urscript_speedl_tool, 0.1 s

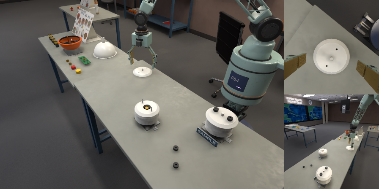R -3 669 1214, 1 100 -1, 91 -1 -42, 162. Camera 729, -1 61 79, 100 1 0

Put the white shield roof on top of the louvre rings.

speedl(in_tool([-0.001, 0.002, 0.011, 0.00, 0.00, 0.00]), a=5)
rq_move(20)
